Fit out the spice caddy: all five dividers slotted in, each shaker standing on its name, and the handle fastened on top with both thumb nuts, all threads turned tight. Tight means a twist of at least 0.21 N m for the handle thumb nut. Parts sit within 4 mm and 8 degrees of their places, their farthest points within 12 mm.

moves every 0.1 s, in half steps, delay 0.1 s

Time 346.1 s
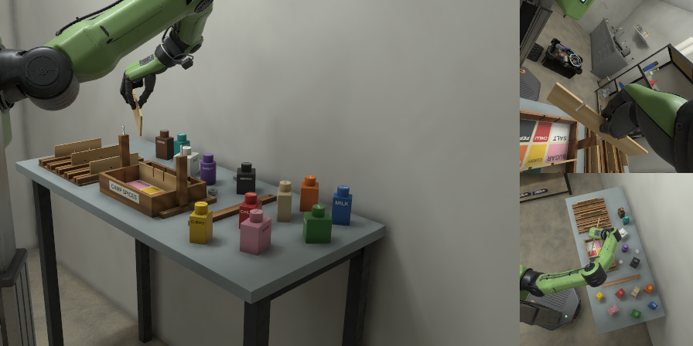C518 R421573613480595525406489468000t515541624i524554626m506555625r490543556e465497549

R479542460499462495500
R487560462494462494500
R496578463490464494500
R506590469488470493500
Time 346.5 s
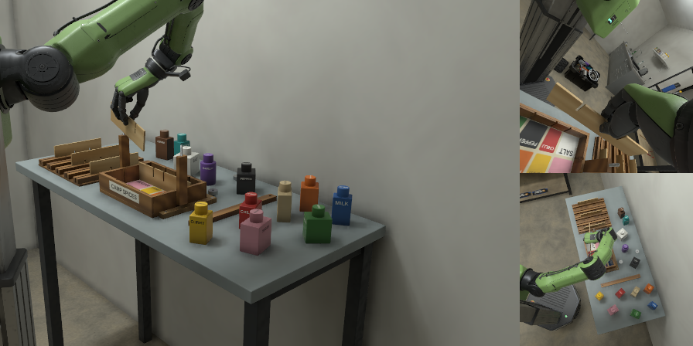C518 R418583605477596518417491444000t515541624i524554626m506555625r490543556e460497555

R516592477488476493500
R524580486490482494500
R529562498494488494500
R532542512499494495500
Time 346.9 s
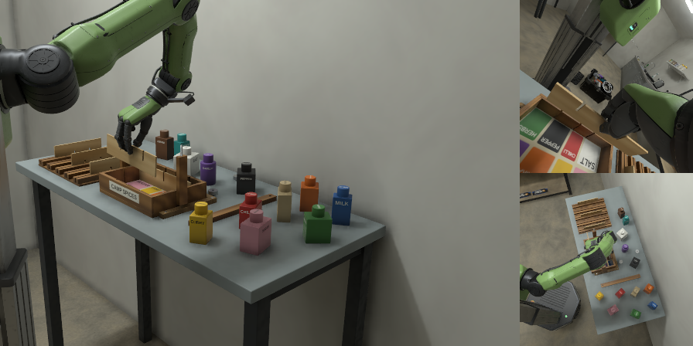C518 R422600601479598507427489433000t515541624i524554626m506555625r490543556e455504567

R536528518
R532520521502500497500
R527518518502500497500
R515512511502500497500
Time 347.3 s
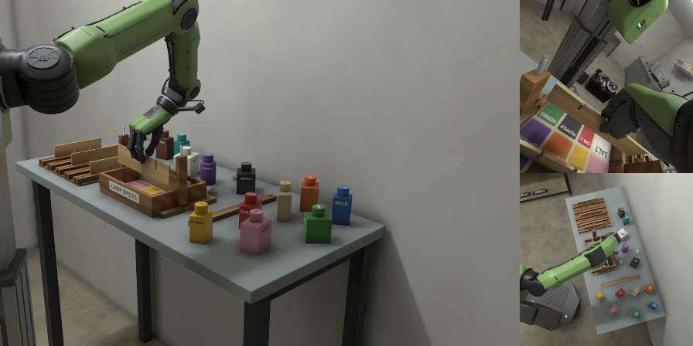C518 R429606604482598507428491431000t515541624i524554626m506555625r490543556e453509571

hold
hold
hold
hold
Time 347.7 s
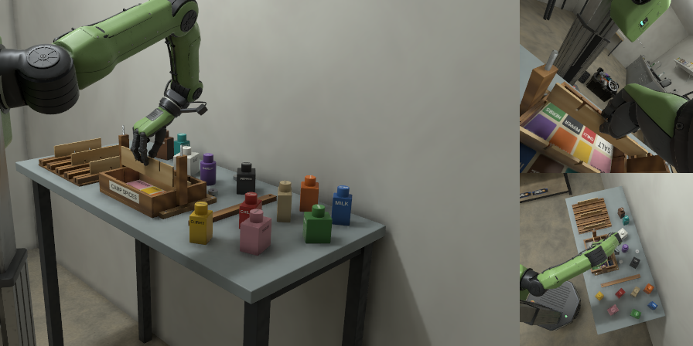C518 R430608605483598507428493431000t515541624i524554626m506555625r490543556e453511571

R499500502
R500498504499500497500
Rt502515495
hold
hold
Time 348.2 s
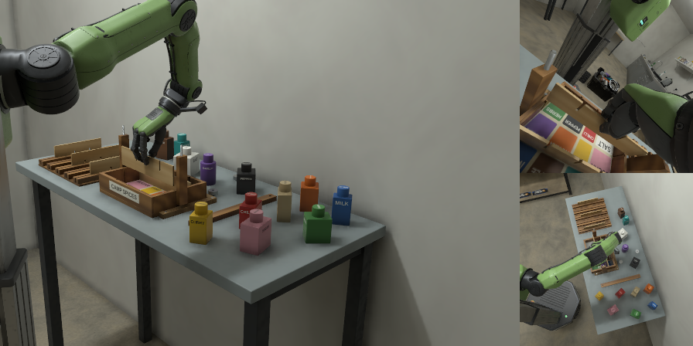C518 R430607605484599507428493431000t515541624i524554626m506555625r490543556e452510572

hold
hold
R500500500
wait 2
R501500498
hold
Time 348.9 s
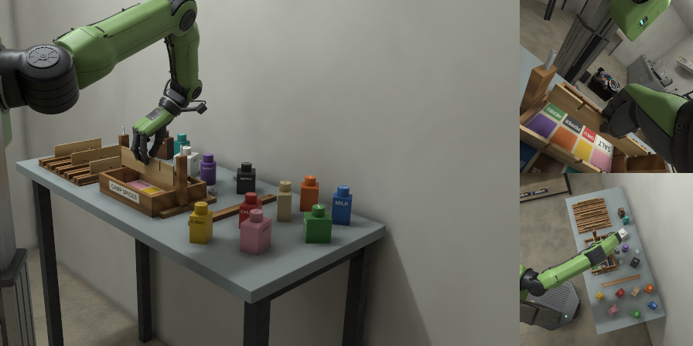C518 R430607605484598507428493431000t515541625i524554626m506555625r490543556e452510572

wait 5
R500500500
R500508500e499508502
R500518500e499518502
R500522500e500524500
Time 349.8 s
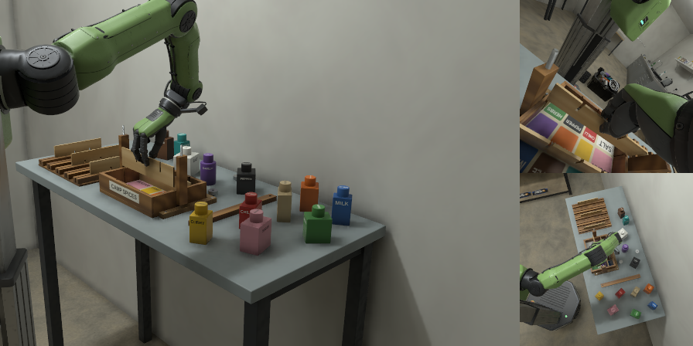C518 R430609605484598507428493431000t515541625i524554626m506555625r490543556e452511572

R500514500e501520498
hold
R498500499
hold
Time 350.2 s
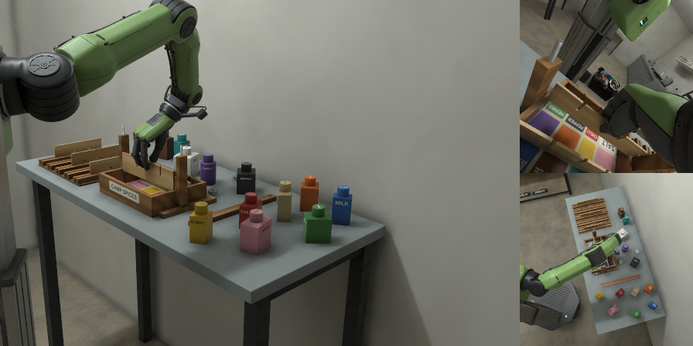C518 R430611605484598507428493431000t515541625i524554626m506555625r490543556e452514572

hold
hold
R501500498502500501500t503526488i497487495m499487493r500500501
Rt505538478i496481491m499481488
Rt506540476i495480490m499480488
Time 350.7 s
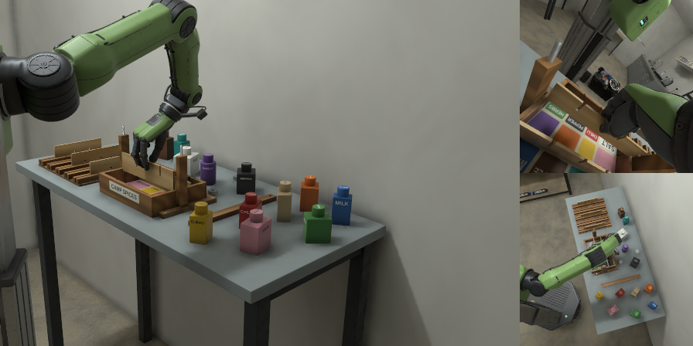C518 R430611605484598507428493431000t515541625i523554626m506555625r490543556e453514572

Ri496479489
R498500499500500500500t507539477r500500499
Ri495480490
R500510500i495480490e501512498
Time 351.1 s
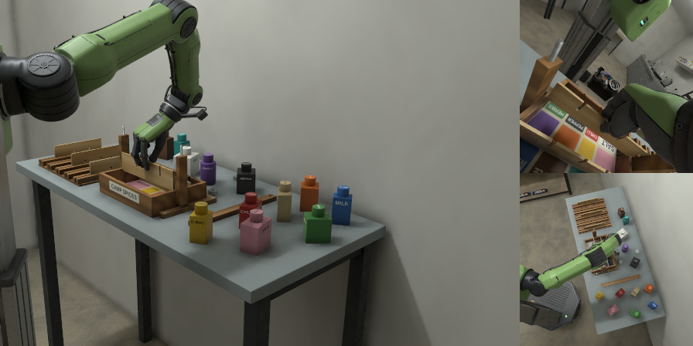C518 R430611605483598507428493431000t514542624i524553625m505554624r490543557e453514572

R500526500e501528498
R500544500e500542500
R499550502e500546500
R499548502e500548500
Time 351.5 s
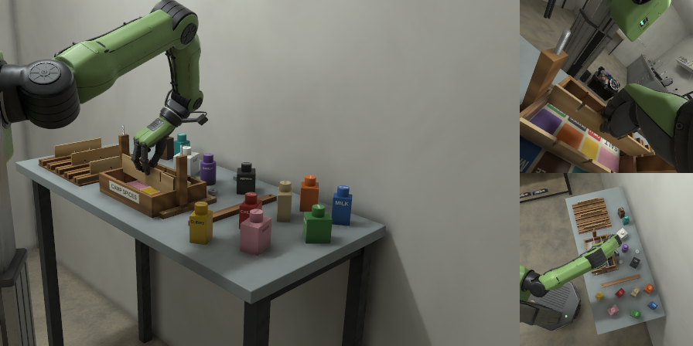C518 R430616605483598508428493431000t515542624i524553625m505554624r490543556e453519572

R500534500e501534498
hold
hold
hold
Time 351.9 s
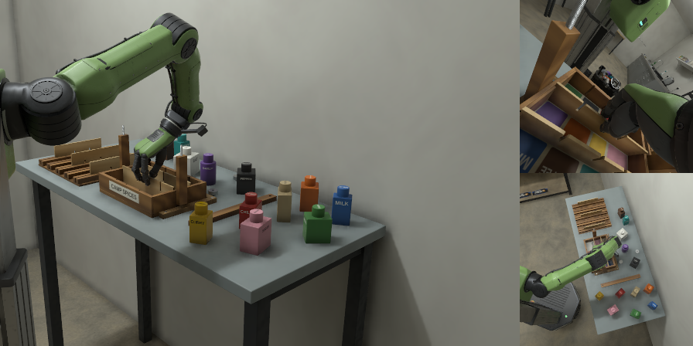C518 R430622605483598508428493431000t515542624i524553625m505554624r490543556e453525571

hold
Rt505536479i495482491m500483489
R500504500t502518493i498492497m500492496
Rt500499500i501500500m500501500
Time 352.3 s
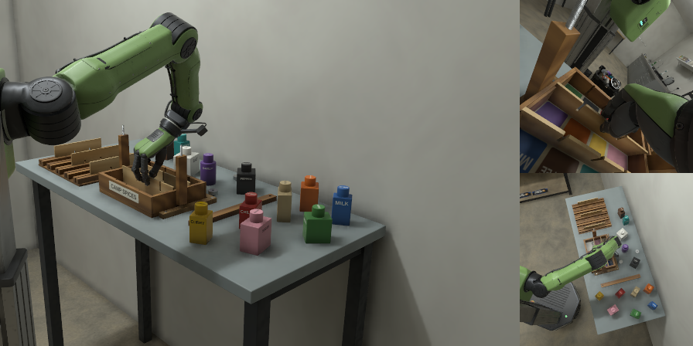C518 R430622605483598508428493431000t514542624i523553625m505554624r490543556e453525571

R500500500t501498500i501501500m500501500
R500496500499500502500t500497500i500503500m500502500
R502488501t500497500i500504500m500503500
R502476501498500503500t500491499i500509499m500509500r500499503
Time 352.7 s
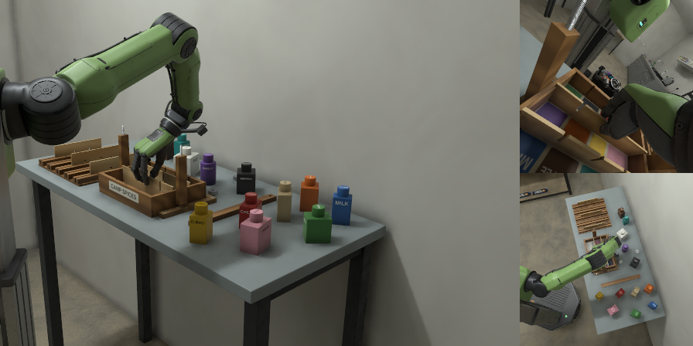C518 R430621605483598507428492431003t514538625i524556626m505557625r490543556e453525571

R500466500495500504500t500492500i500507500r500497506
R500462500495500504500t501494500m501506501r500498507
R500464500495500504500m501500500r500498506
R500474500m501498500r500500505
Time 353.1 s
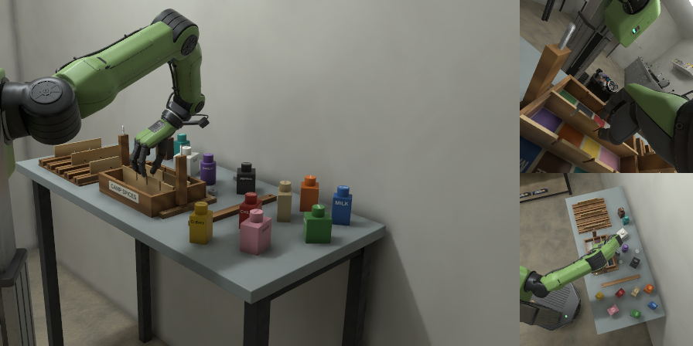C518 R430615605480598505428489432019t515531624i524564626m505565625r490541562e454523570

R500482500i499499500
R500492500499502502500r500500502
hold
hold
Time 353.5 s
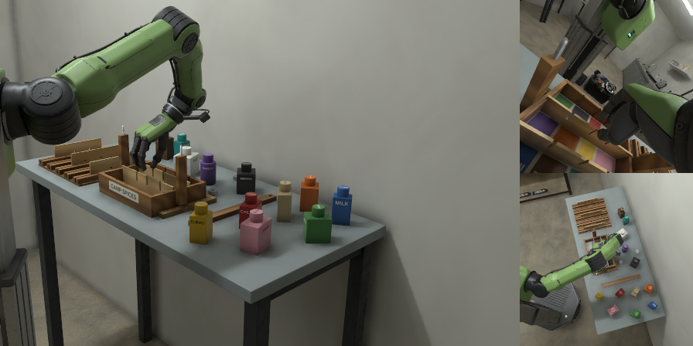C518 R430611605479598504428487432018t515530624i523563626m506563625r490540566e454522569

hold
R500484500497502501500
R503468502496506502500i500501500m500501500
R508460507497514501500
R513462510497524498500
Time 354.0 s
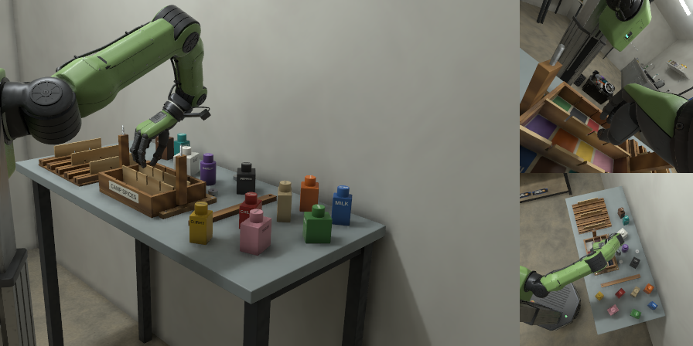C518 R430608606478598503427486434018t515530624i523563626m506563625r490540566e455521567

R516468516495532497500
R518474520494538494500
R517482522494538494500
R516486523496538495500t500499500
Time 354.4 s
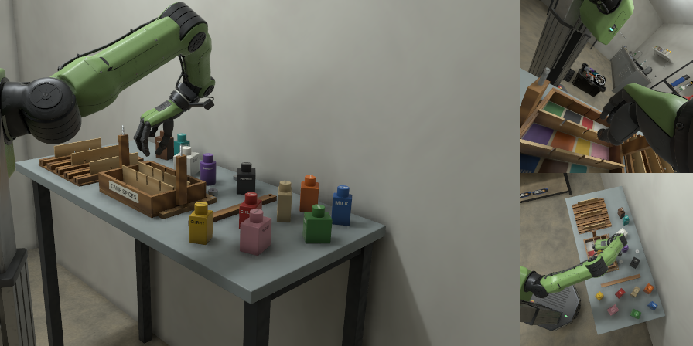C518 R434602609481598504414486451019t515530624i523564626m506564625r490540566e460519562

R517488526496540495500
R517490526496540495500
R517492526496540495500
R516494528495538497500i500501500m500501500
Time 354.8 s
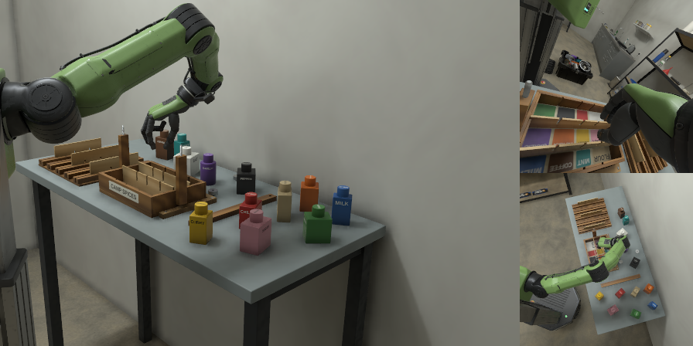C518 R438599614486599505403488477020t515529624i523564626m506564625r490540566e464520558

R518496529495538497500
R517496531495538497500
R516496528495536497500
R514496524497530498500
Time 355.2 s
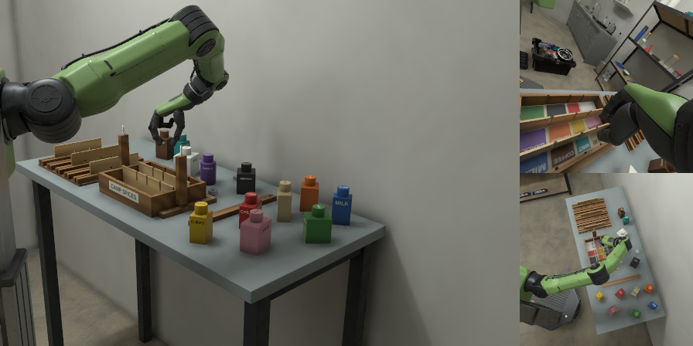C518 R441598619490599505401490505021t515529624i523565626m506565625r490540566e466521556

R509498519498522499500
R506500513498516499500
R503500506498510499500
hold
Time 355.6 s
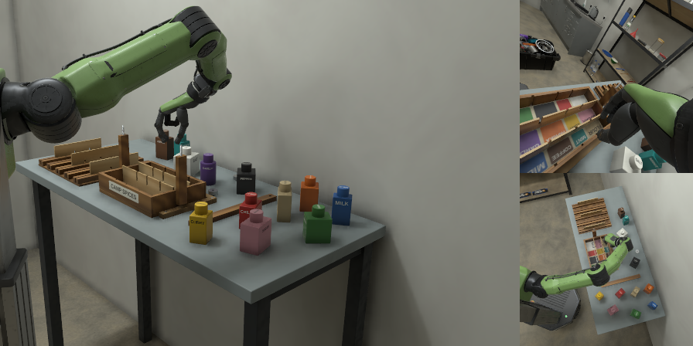C518 R444598623492600504403491523021t515529624i523565626m506565625r490540566e467521555

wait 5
R498498499
hold
hold
hold
B501500504
B505500514
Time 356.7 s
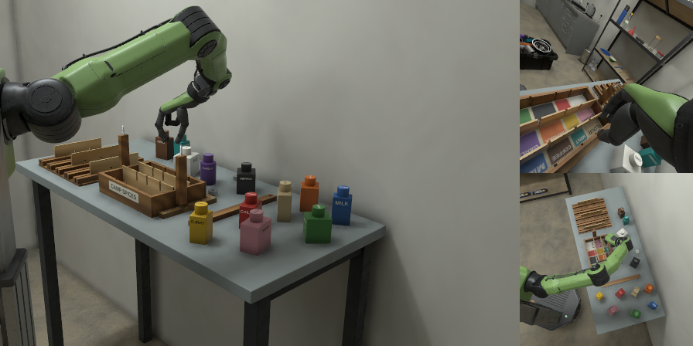C518 R444597624492600504403491524021t515529624i523565626m506565625r490540566e467521555

R499500502500500500500 B511500530
R495502504 B518501545
B523501559
R494502503 B526502568
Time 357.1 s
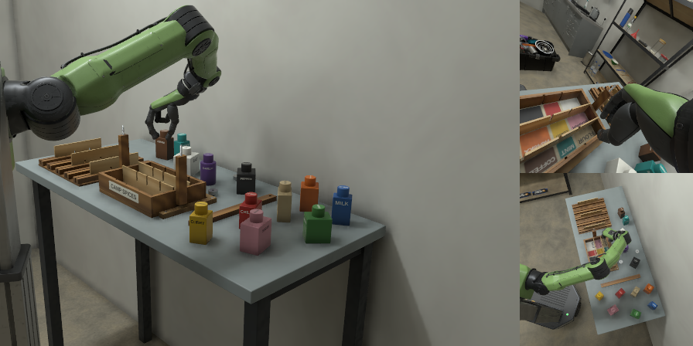C518 R433597632491600503402491517021t515529624i523565626m506565625r490540566e460521566

B528502573
B529502576
B528502573
B527502570
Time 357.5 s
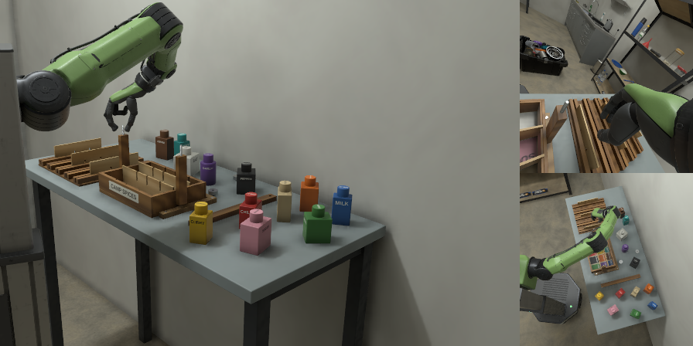C518 R398598654491600501400491497021t515529624i523565626m506565625r490540566e439521595

B524502562
B520501550
R501498498 B514501536
R504498498 B508500521
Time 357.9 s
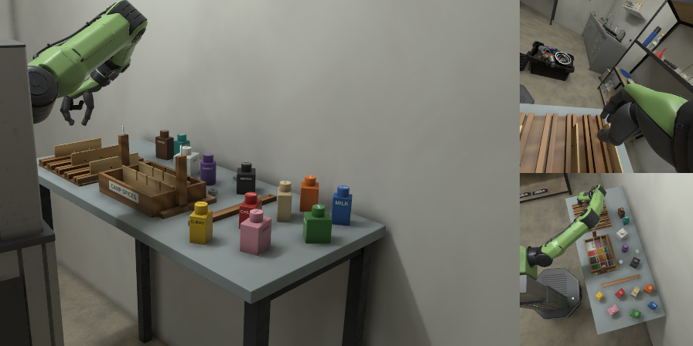C518 R363598667491600499403491479021t515529624i523565626m506565625r490540566e414521616

R505498499
hold
hold
R500500500
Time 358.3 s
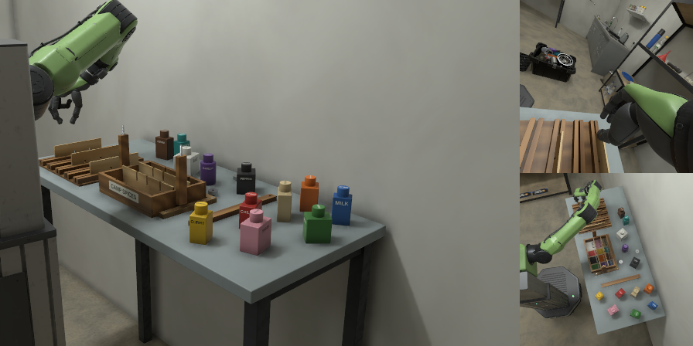C518 R357598669491600499404491475021t515529624i523565626m506565625r490540566e409521620

hold
hold
hold
R501500503500506500500
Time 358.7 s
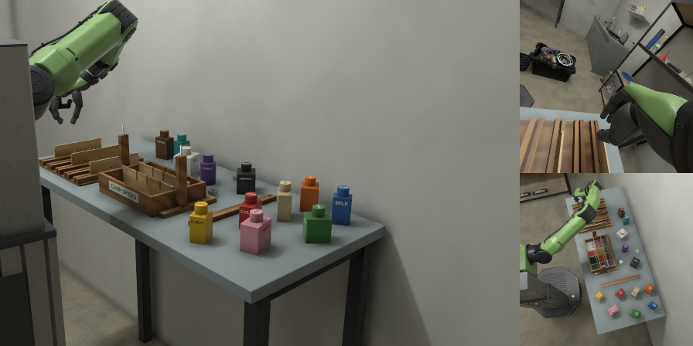C518 R357598669491600499404491475021t515529624i523565626m506565625r490540566e409521619

R501500510498512499500
R503502515497520498500
R502502520495526497500
R504504525494532499500
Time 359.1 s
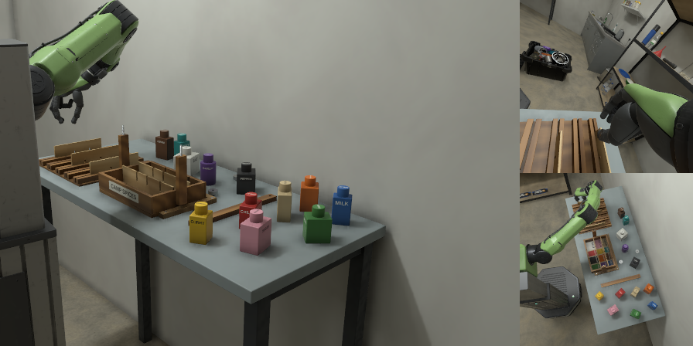C518 R357598671491600499402491483021t515529624i523565626m506565625r490540566e410521619

R503506530494536499500
R504506533494538499500
R503506534494538499500
R503508534494540499500
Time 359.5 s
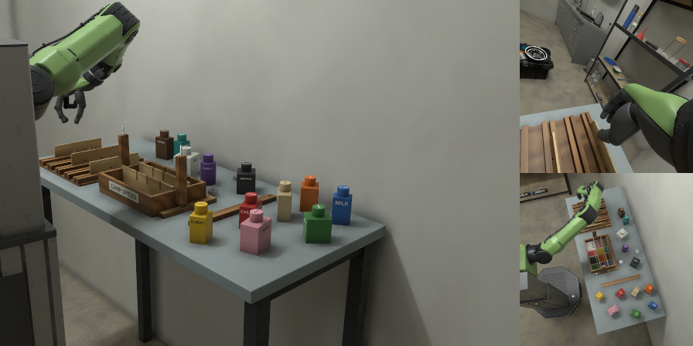C518 R358599676492600496401492507021t515529624i523565626m506565625r490540566e411522620

R503510534494540499500
R504514533494540499500
R502516532494538499500
R502520532496538500500
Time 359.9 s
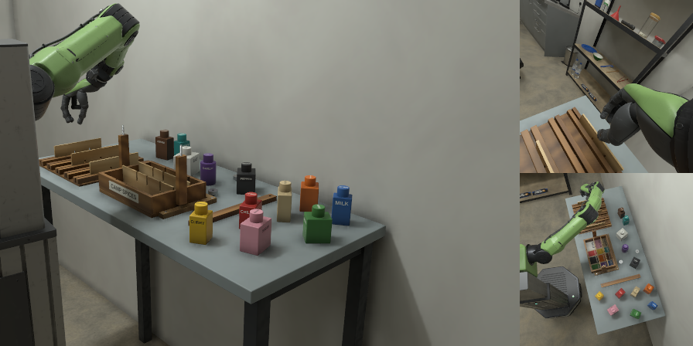C518 R359601683491599493407494535021t515529624i523565626m506565625r490540566e410523620

R502524532496538500500
R500532528498536499500
R499540522502530497500
R498542511505520496500
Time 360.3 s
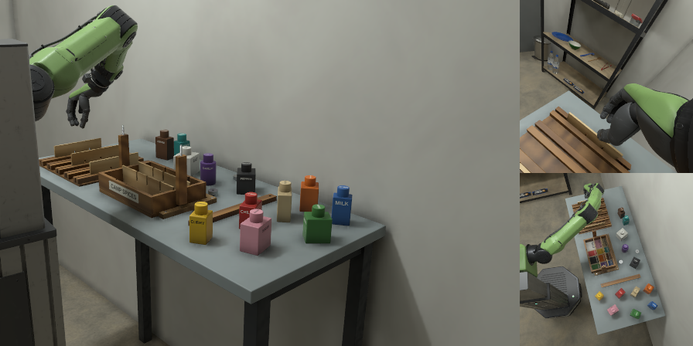C518 R359606689489599493419496559021t515529624i523565626m506565625r490540566e408525622

R500536504506510494500
R500520500
hold
hold
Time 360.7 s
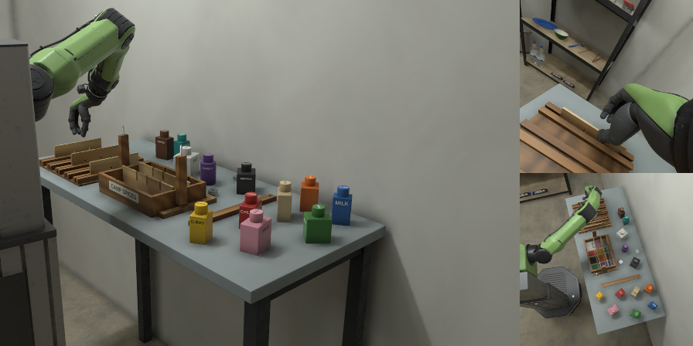C518 R359613691492600496425497566021t515529624i523565626m506565625r490540566e407526623

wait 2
R500514500502504497500
R498528499503506495500
R497538498505506491500
R497536501505506491500
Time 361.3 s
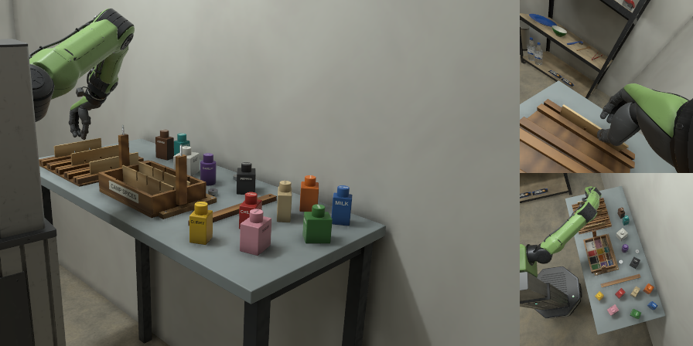C518 R359616691494600498427497568021t515529624i523565626m506565625r490540566e406527624

R498532499502506492500
R498524499501504494500
R498514499
hold
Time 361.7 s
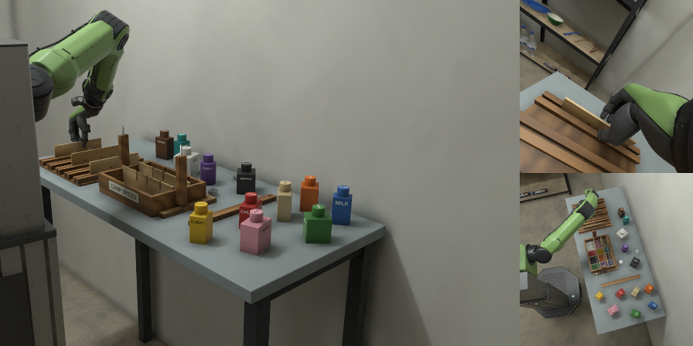C518 R359622691499600500429500570021t515529624i523565626m506565625r490540566e402528625

hold
R502500501500500500500t500504500i500495500m500496500
Rt500505500i500494500
R500500500t500505500i500494500m500496500
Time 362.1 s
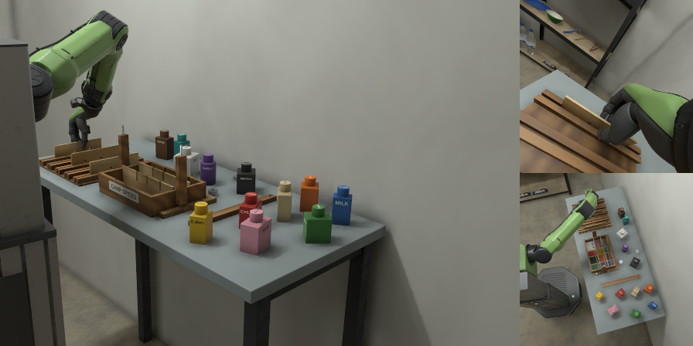C518 R359623691500600500429500571017t515531624i523563626m506563625r490540566e402528625

Rt500505500i500493499m500495500
Rt500504500i500494500
Rt500504500i500494500m500495500
Rt500505500i500495500m500495500
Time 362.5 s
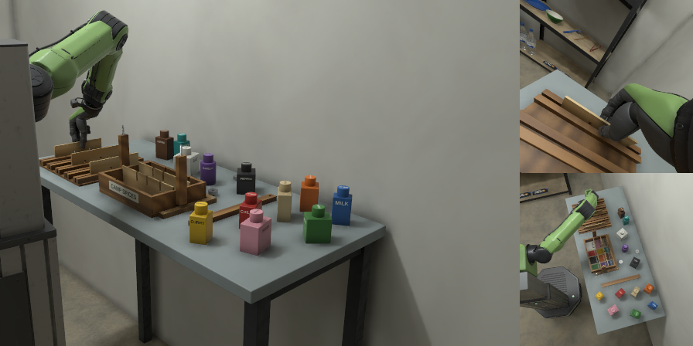C518 R359623691500600500429500571005t515536625i524555626m506558625r490540566e402528625

Rt500503500i500498499m500495500
Rt500500499i500499499m500495500
Rt500506498i499495499m500499499
Rt501514495i498492497m500497497r500500497
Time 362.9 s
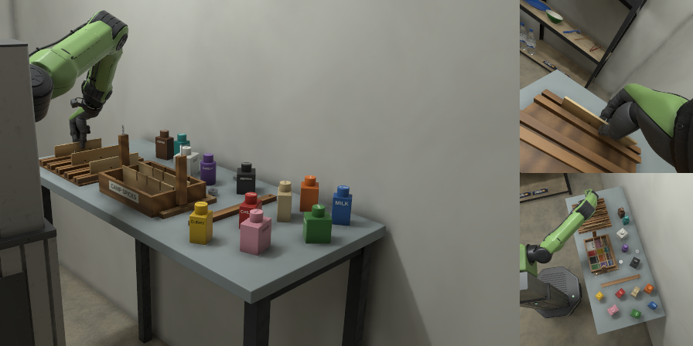C518 R359623691500600500429500571002t515536625i524553626m506553626r490540566e402528625

Rt502521493i497489496m499494496
Rt502520492m499493496r500500497
Rt502519493r500500497
Ri497488495
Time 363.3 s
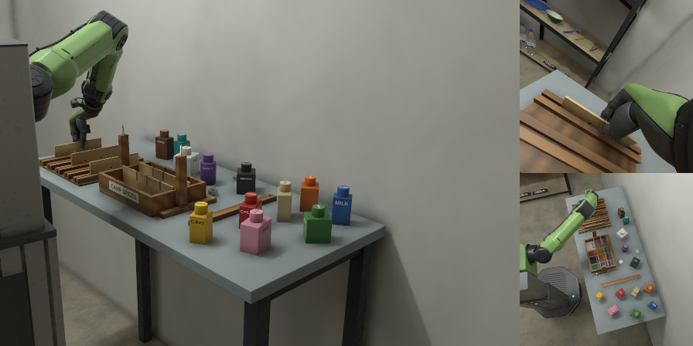C518 R359623691500600500429500571000t515539624i524553626m506553625r490540563e402528625

Rt502518493r500500497
Rr500501497
hold
Rr500501497
hold
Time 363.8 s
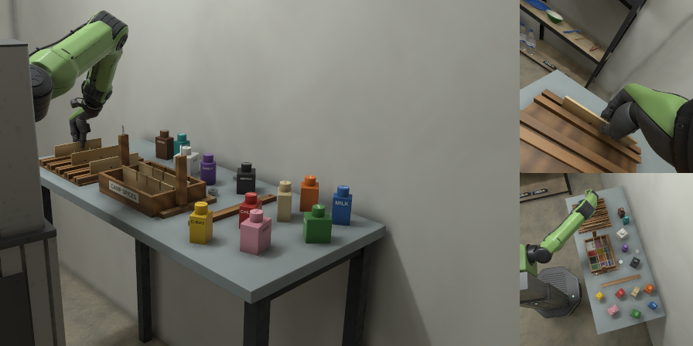C518 R359623691500600500429500571000t515539624i523553626m506553625r490541559e402528625

hold
Rr500501499
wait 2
R502486501501498503500
R502472501499496506500
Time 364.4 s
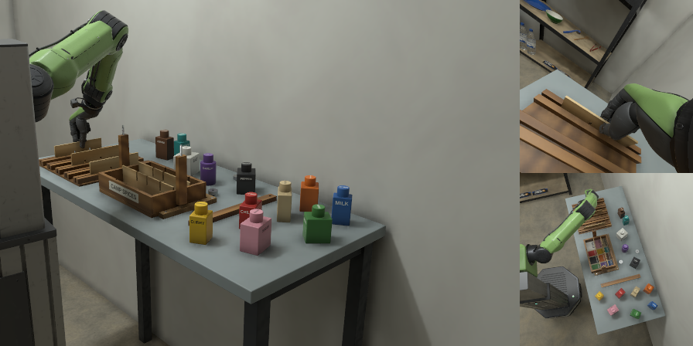C518 R359623691500600500429500571000t515539624i523553626m506553625r490542556e402528625

R502460501497494510500
R502456501495492509500
R502460501495494509500
R500468500496494507500
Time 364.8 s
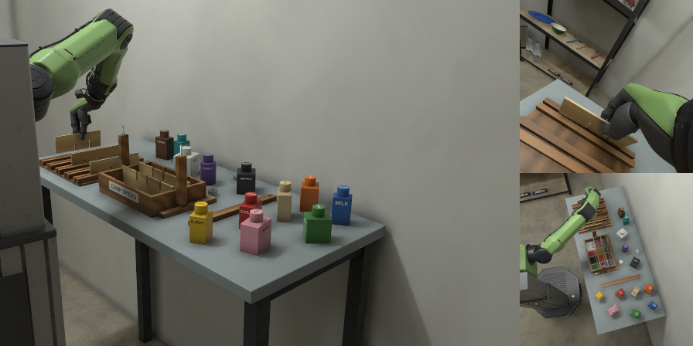C518 R359615692494600498426497567000t515539624i523553626m506554625r490542556e405527624

R500480500
hold
hold
R498500499
hold
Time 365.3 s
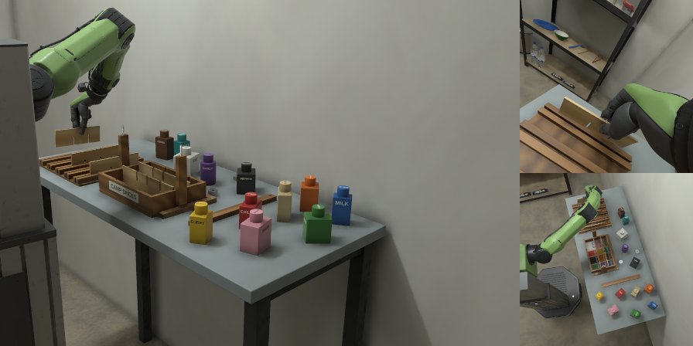C518 R359612691491600496425496566000t515539624i523553626m506554625r490542556e407526623

hold
R501486498498498503500
R499470497497494505500
R499456490496488507500
R495452481496480507500
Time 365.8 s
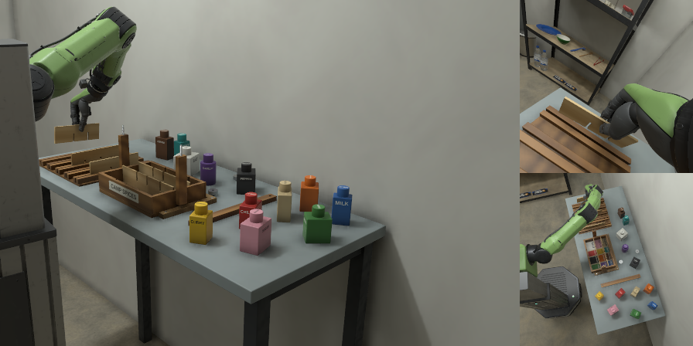C518 R359608691489599494423495564000t515539624i523553626m506554625r490542556e408525622

R485456470500472507500
R472462461504468505500
R464470458506470501500
R462476462505474499500
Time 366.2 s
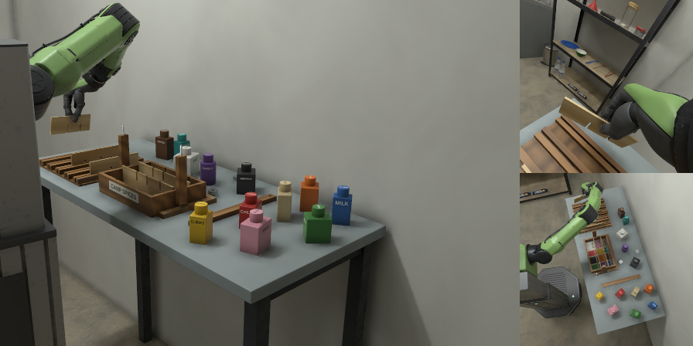C518 R355599685487599493412491548000t515539624i523553626m506554625r490542556e410523620

R465482468505480499500
R472486477505486499500
R485492486503492499500
hold
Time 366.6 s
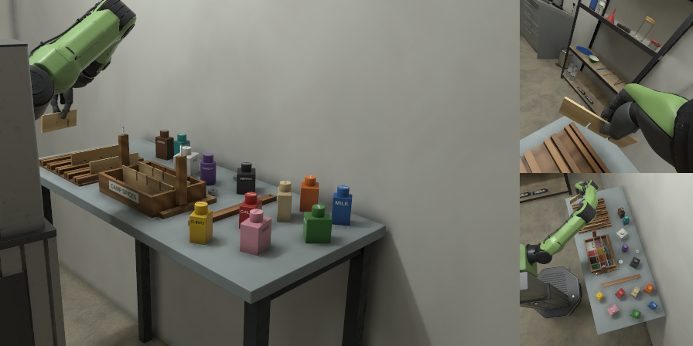C518 R349596679489599495407491535000t515539624i523553626m506554625r490542556e409519619

hold
hold
B500500497
B499500488
B497500475
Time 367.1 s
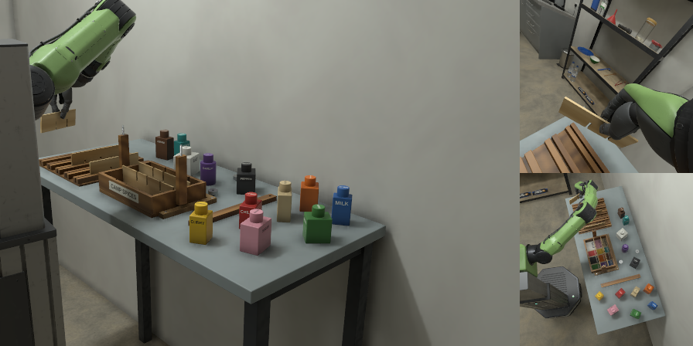C518 R349596679489599495407491535000t515539624i523553626m506554625r490542556e409518619

R503500499 B495500461
R505500499 B493500450
B492500439
R503500499 B491501431
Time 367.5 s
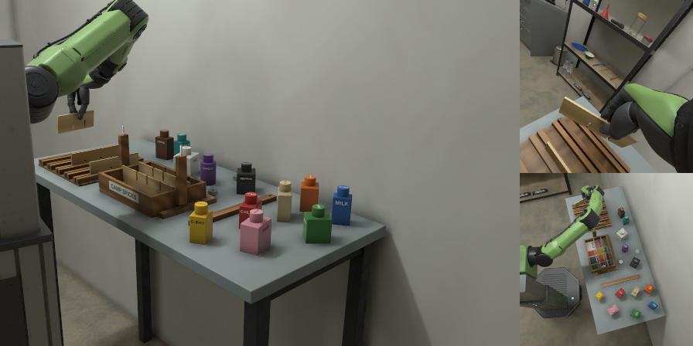C518 R366596677488599496411491544000t515539624i523553626m506554625r490542556e420518611

B491501424
B490501420
B490501419
R500498500 B489501419
